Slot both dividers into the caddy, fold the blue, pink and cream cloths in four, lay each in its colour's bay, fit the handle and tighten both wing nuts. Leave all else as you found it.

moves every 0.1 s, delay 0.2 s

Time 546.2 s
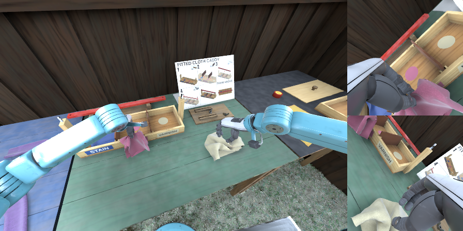C545 R557618330500600501439500579025t515527624i521567625m504567625e629558267 L452619338501600495530495405000t515464626i523450625m503449626e402581271 E490545

L489504538
L489505538
L490506534
L492509529
L493513525
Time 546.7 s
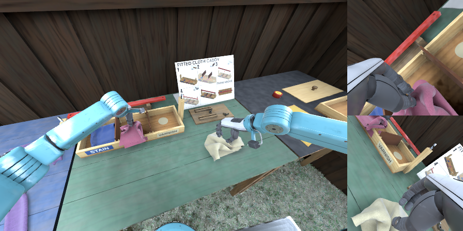C545 R557619331500600501439500579025t515527624i521567625m504567625e629558267 L446623358501600494530494405000t515464626i523450625m503449626e409577278 E490545

L494518521501501500500
L496518515
L498516509
L500510504
hold
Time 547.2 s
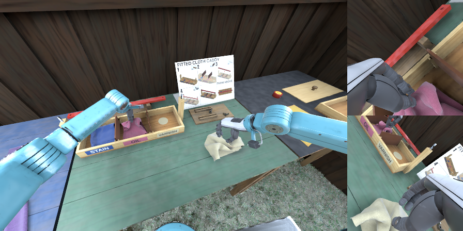C545 R557619331500600501439500579025t515527624i521567625m504567625e629558267 L442630370501600494530494405000t515464626i523450625m503449626e418576283 E490545

L500500501
hold
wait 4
L501499500
hold
hold
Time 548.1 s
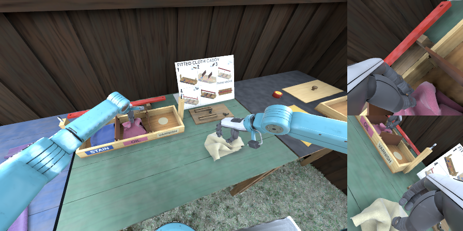C545 R557619331500600501439499579025t515527624i521567625m504567625e629558267 L442633372501600495529495405000t515464626i523450625m503449626e420577283 E490545

hold
Lt501483495i498509497m501504498
Lt501492497i499498500m501497499
Lt500503499i499489501m501490500
Lt500507499i499488500m500488500
Lt500510500i499485500m500489500
Lt500506500i499493499m500495500
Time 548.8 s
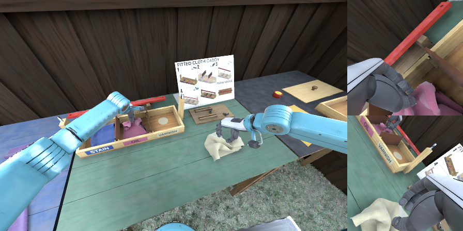C545 R557619331500600501439499579025t515527624i521567625m504567625e629558267 L442633372501600495530495405002t515462625i522446626m504445625e420577283 E490545

Lt500502500i500498499m500499500
hold
L500496500
L500487500
L500476500
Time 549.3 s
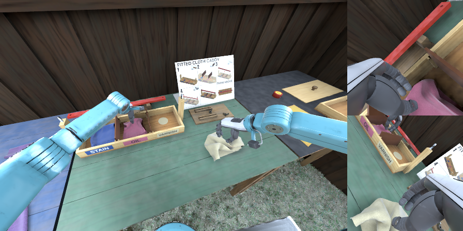C545 R557619331500600500439499579025t515527624i521567625m504567625e629558267 L442633371501600495529495405021t515471624i521435625m504436625e420577283 E490545

L499467500e490486503
L500463499e489484504
L501461497e489484502
L502462488
L504463477
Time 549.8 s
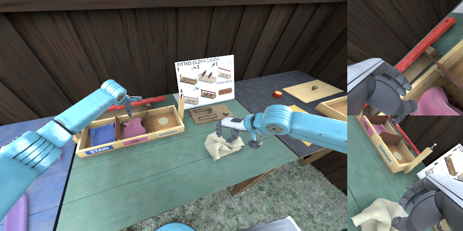C545 R557618330500600500439500579025t515527624i521567625m504567625e629558267 L442617371501600495530495405020t515471624i521435625m504436625e416571284 E490545

L505466468
L506469464
L505475467
L504483476
L502490486
